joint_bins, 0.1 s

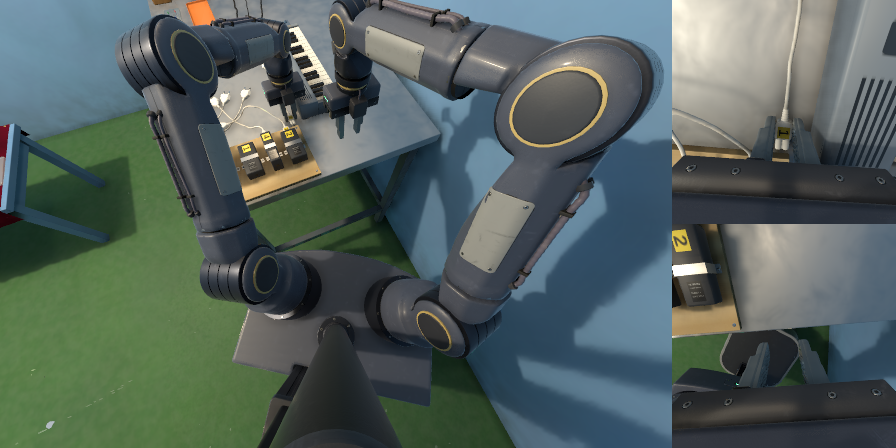R joints -36 41 5 75 -19 78 13, 449 59 133, 0 0 -100, 57 -82 0, 34. L joints 3 44 0 69 -22 67 41, 584 270 14, 0 0 -100, 58 -82 0, 19. Torso joints 384. Camera 28 12 571, 35 7 -93, 19 -98 0

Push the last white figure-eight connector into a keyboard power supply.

128 128 128 128 128 128 128 78 130 125 134 126 125 133 129 0 128
